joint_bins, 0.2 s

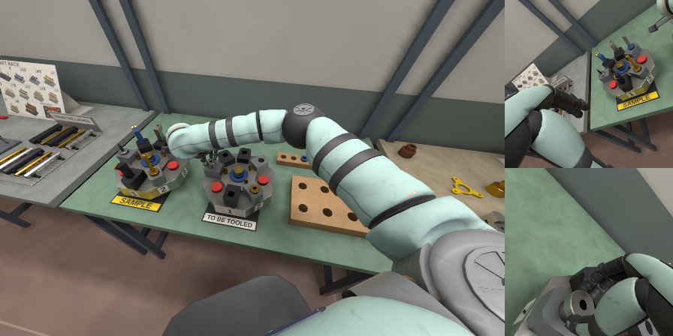R joints 91 23 -87 76 92 -110 148, 562 -30 990, 2 -2 -100, 80 -60 3, 27, tips 13 21 104, 21 59 105, 5 60 105. L joints 73 140 -33 137 147 -79 55, 270 330 1275, 0 0 -100, -100 0 0, 81, tips 13 10 103, 18 -89 104, 3 -90 105. Torso joints 305. Base. Head -19 44. Camera 104 -25 1434, 63 -24 -74, -33 -95 2

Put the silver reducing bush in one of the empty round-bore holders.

124 126 126 126 123 132 128 39 128 128 128 128 128 128 128 128 128 128 128 128 128 128 128 128 255 128 128 128 128 128 128 128 128 128 128 128 128 128 128 128
